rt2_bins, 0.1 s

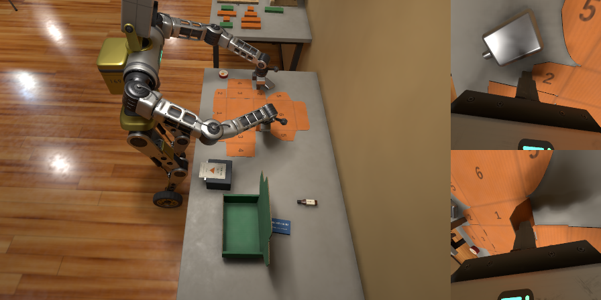R 565 -84 60, 2 39 -92, -4 -92 -39, 0. L 578 231 13, 0 11 -99, -4 -99 -11, 0. Base. Camera 348 -908 1117, 2 54 -84, 100 -2 1

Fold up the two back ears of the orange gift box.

0 128 136 120 128 128 128 255 128 128 128 128 128 128 254 128 128 128
